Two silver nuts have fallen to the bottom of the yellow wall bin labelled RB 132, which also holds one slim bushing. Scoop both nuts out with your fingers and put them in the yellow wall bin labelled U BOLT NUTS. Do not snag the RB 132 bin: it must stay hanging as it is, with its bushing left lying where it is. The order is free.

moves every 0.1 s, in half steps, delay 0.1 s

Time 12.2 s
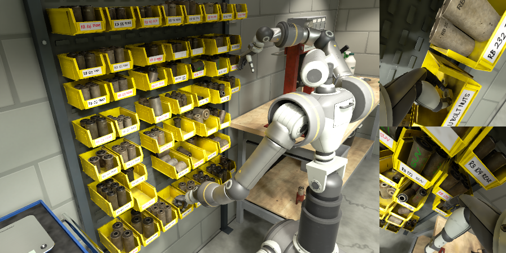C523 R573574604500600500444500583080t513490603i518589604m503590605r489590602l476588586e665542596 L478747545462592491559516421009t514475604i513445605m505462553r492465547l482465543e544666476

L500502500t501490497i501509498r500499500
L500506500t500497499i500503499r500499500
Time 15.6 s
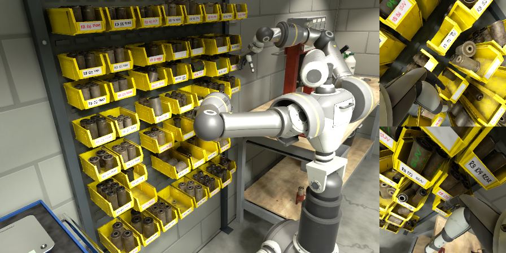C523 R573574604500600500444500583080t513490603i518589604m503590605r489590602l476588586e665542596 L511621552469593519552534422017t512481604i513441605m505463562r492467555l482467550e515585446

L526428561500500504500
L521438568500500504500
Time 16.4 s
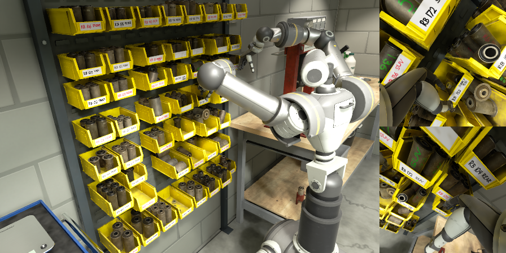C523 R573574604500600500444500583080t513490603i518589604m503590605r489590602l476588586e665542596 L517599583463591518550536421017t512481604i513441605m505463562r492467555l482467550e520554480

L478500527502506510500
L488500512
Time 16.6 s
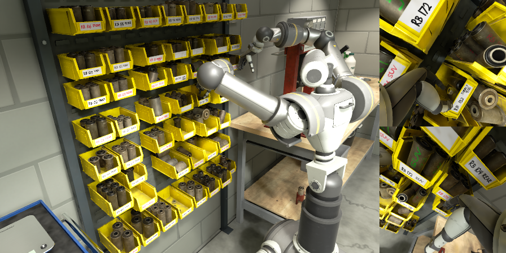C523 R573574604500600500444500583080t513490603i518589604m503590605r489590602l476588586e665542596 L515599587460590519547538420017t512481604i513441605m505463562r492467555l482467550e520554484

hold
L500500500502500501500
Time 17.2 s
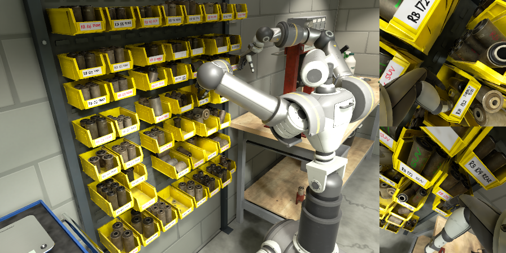C523 R573574604500600500444500583080t513490603i518589604m503590605r489590602l476588586e665542596 L513599588458588521545540420017t512481604i513441605m505463562r492467555l482467550e520554485

L473508529509516518500
L470508530515518520500
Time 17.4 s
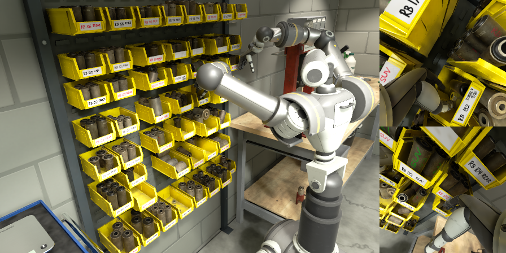C523 R573574604500600500444500583080t513490603i518589604m503590605r489590602l476588586e665542596 L511600591453585525538545419017t512481604i513441605m505463562r492467555l482467550e519555486

L474510527518518522500
L480512524519520520500
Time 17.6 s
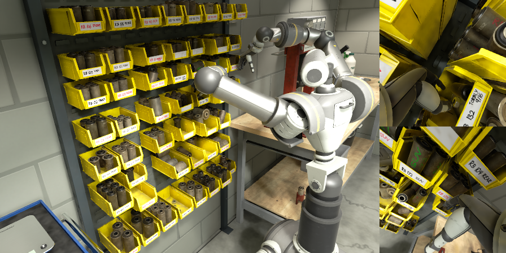C523 R573574604500600500444500583080t513490603i518589604m503590605r489590602l476588586e665542596 L507600595449579533529552420017t512481604i513441605m505463562r492467555l482467550e518558486

L486514520516518517500
L489516513515514511500
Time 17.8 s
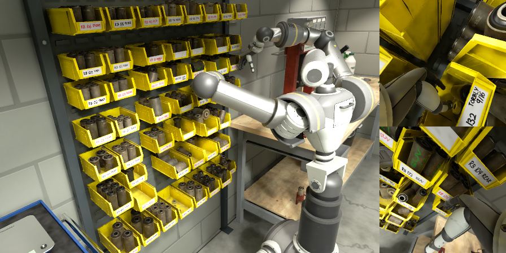C523 R573574604500600500444500583080t513490603i518589604m503590605r489590602l476588586e665542596 L505602597446573542519559422017t512481604i513441605m505463562r492467555l482467550e515563485

L494516508509510504500
L498514504503506499500
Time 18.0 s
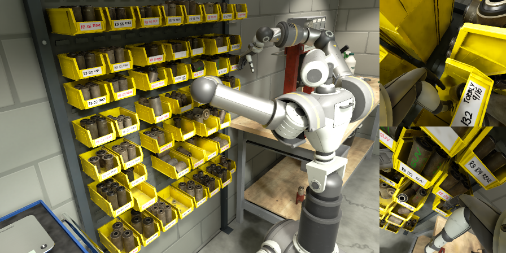C523 R573574604500600500444500583080t513490603i518589604m503590605r489590602l476588586e665542596 L504604599446569548513563424017t512481604i513441605m505463562r492467555l482467550e514567485

L503508504502504496500
L503502504502504496500
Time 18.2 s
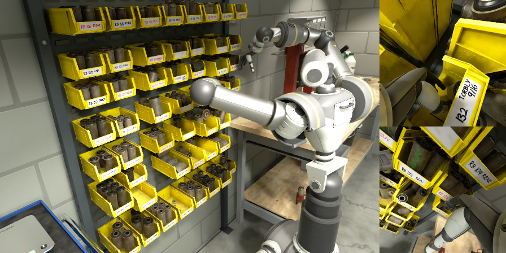C523 R573574604500600500444500583080t513490603i518589604m503590605r489590602l476588586e665542596 L504605599447569550512564424017t512481604i513441605m505463562r492467555l482467550e513568485

L501500503500502496500
L502500501500502496500
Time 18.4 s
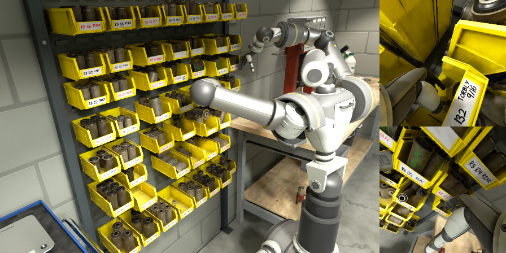C523 R573574604500600500444500583080t513490603i518589604m503590605r489590602l476588586e665542596 L505605600449569551512564424017t512481604i513441605m505463562r492467555l482467550e513569485

L504498502502504496500
L501498503502504496500
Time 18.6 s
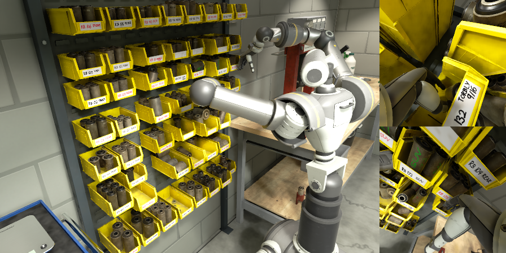C523 R573574604500600500444500583080t513490603i518589604m503590605r489590602l476588586e665542596 L505605600451570551512564424017t512481604i513441605m505463562r492467555l482467550e513569484

L501500503500502496500
L501502503500502496500
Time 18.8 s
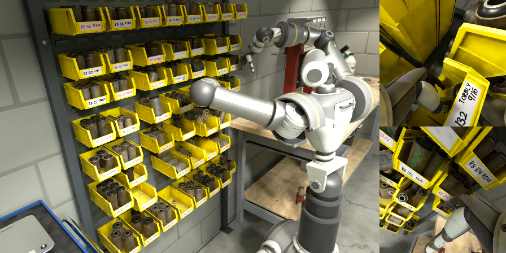C523 R573574604500600500444500583080t513490603i518589604m503590605r489590602l476588586e665542596 L505605600452571552512564424017t512481604i513441605m505463562r492467555l482467550e513569484

L501500503
L502500501501504498500
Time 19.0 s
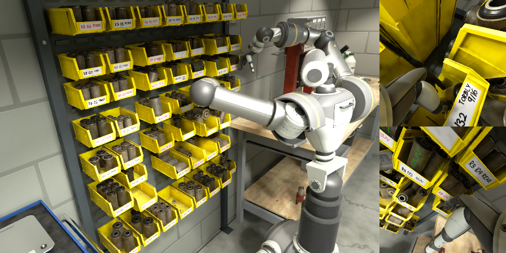C523 R573574604500600500444500583080t513490603i518589604m503590605r489590602l476588586e665542596 L505605601454571553512564424017t512481604i513441605m505463562r492467555l482467550e513569484

L502500501502504496500
L499500502500502496500
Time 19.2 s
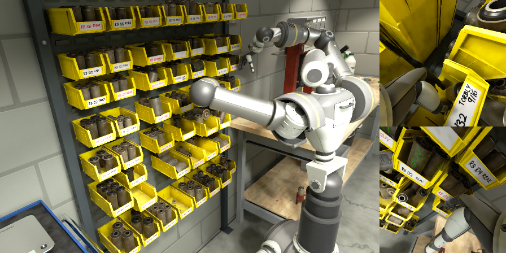C523 R573574604500600500444500583080t513490603i518589604m503590605r489590602l476588586e665542596 L506605601455571554512564424017t512481604i513441605m505463562r492467555l482467550e513569484

L501500503500502496500
L504500502500504496500
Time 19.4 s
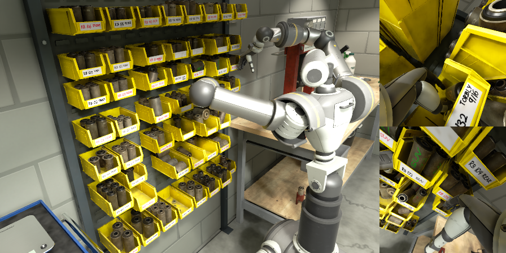C523 R573574604500600500444500583080t513490603i518589604m503590605r489590602l476588586e665542596 L506605601457572554512564424017t512481604i513441605m505463562r492467555l482467550e513569484

L502500501
L501500503501502498500
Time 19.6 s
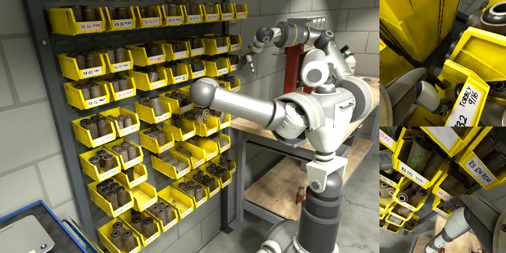C523 R573574604500600500444500583080t513490603i518589604m503590605r489590602l476588586e665542596 L506605601459573555512564424017t512481604i513441605m505463562r492467555l482467550e513570483

L502500501
hold
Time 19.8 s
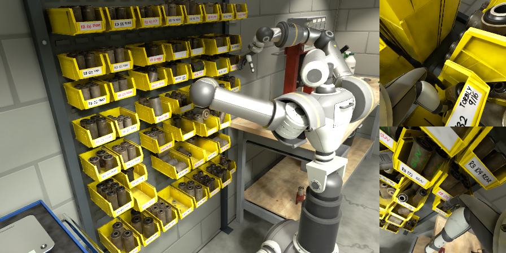C523 R573574604500600500444500583080t513490603i518589604m503590605r489590602l476588586e665542596 L506605601460573555512564424017t512481604i513441605m505463562r492467555l482467550e513570484

L498500499499498502500
L498500499500498504500
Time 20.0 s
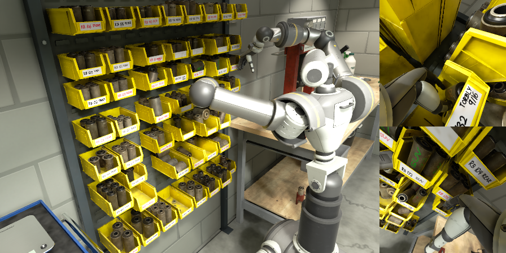C523 R573574604500600500444500583080t513490603i518589604m503590605r489590602l476588586e665542596 L506605601459573555512564424017t512481604i513441605m505463562r492467555l482467550e513570483

L498498499500498504500
L496496498497494505500
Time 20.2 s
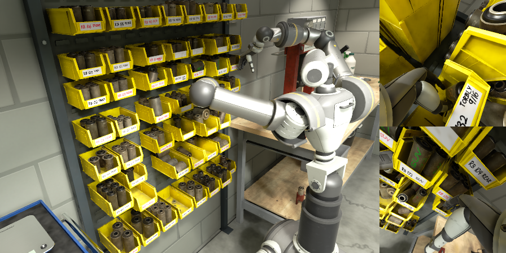C523 R573574604500600500444500583080t513490603i518589604m503590605r489590602l476588586e665542596 L506605601458572555512564424017t512481604i513441605m505463562r492467555l482467550e513570484

L492492498494490508500
L487492500489486510500
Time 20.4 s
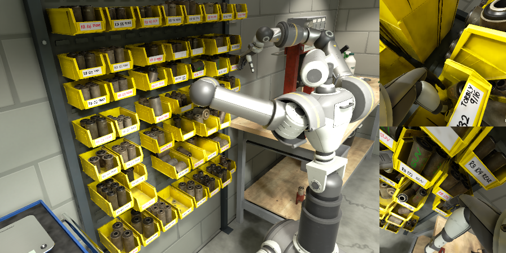C523 R573574604500600500444500583080t513490603i518589604m503590605r489590602l476588586e665542596 L505604601454572552512563424017t512481604i513441605m505463562r492467555l482467550e513569484

L482496505479484508500
L478502509473482505500
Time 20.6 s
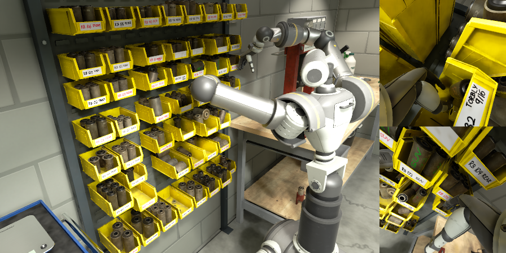C523 R573574603500600500444500583080t513490603i518589604m503590605r489590602l476588586e665542596 L503603601449573546515560421017t512481604i513441605m505463562r492467555l482467550e514566486

L478502509472482502500
L483502507475484501500e520474536
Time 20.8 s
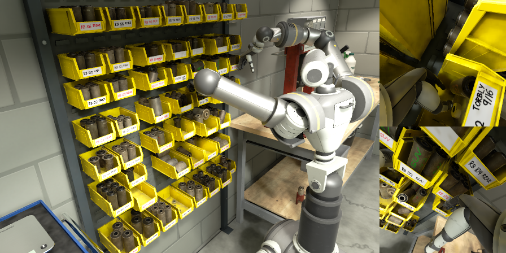C523 R573574604500600500444500583080t513490603i518589604m503590605r489590602l476588586e665542596 L501604601445576534519551416017t512481604i513441605m505463562r492467555l482467550e517561490

L491500505486490502500e508492520
hold
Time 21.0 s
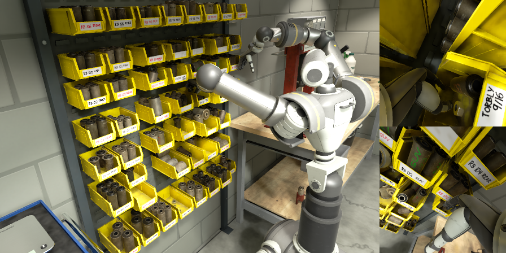C523 R573574604500600500444500583080t513490603i518589604m503590605r489590602l476588586e665541596 L499604602443579525524544413017t512481604i513441605m505463562r492467555l482467550e519557494

L498500499
hold
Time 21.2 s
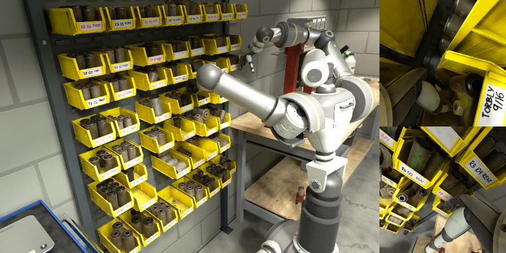C523 R573574604500600500444500583080t513490603i518589604m503590605r489590602l476588586e665542596 L499604602443579524524543413017t512481604i513441605m505463562r492467555l482467550e520557495

hold
L500506500501500503500
L500512500504498506500
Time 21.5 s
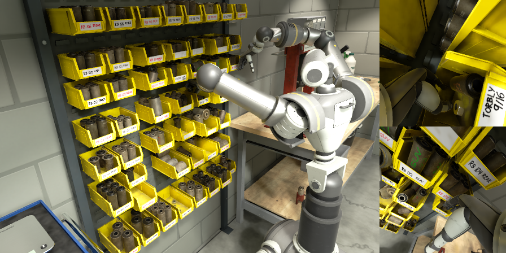C523 R573574604500600500444500583080t513490603i518589604m503590605r489590602l476588586e665542596 L499604602443579524524544413017t512481604i513441605m505463562r492467555l482467550e520557495

L503510499507498508500
L505504498509500509500
